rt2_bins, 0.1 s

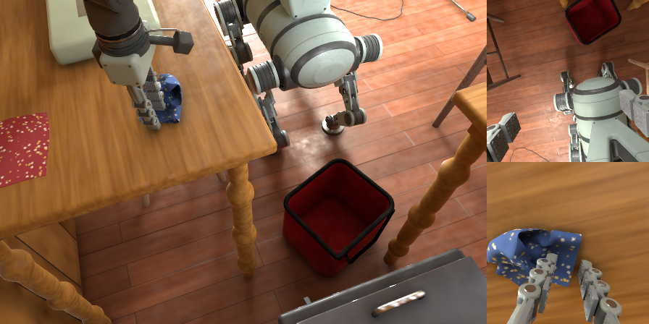R 572 -532 785, -8 4 -100, 90 -44 -9, 30. L 403 108 933, 0 0 -100, 0 -100 0, 116. Camera 1061 -516 1276, -55 16 -82, 33 94 -4

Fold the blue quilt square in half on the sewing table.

0 128 128 127 128 128 128 190 128 128 128 128 128 128 0
